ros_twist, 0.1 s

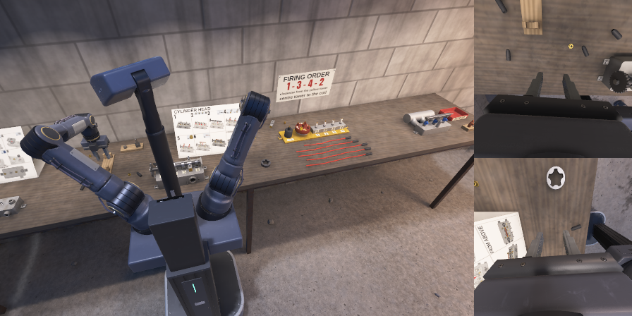R 382 -386 185, 0 0 -100, -100 -1 0, 40. L 437 370 195, 0 -1 -100, -6 -100 1, 40. Base. Camera -635 -103 1037, 72 -16 -68, -23 -97 -2

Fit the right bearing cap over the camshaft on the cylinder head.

right_twist: {linear: {x: 0.005, y: 0.011, z: 0.002}, angular: {x: -0.02, y: 0.01, z: 0.00}}
right_gripper: {position: 0.040}
left_twist: {linear: {x: 0.005, y: 0.011, z: -0.006}, angular: {x: -0.02, y: 0.01, z: 0.00}}
left_gripper: {position: 0.040}
cmd_vel: {linear: {x: -0.042, y: -0.078}, angular: {z: -0.18}}
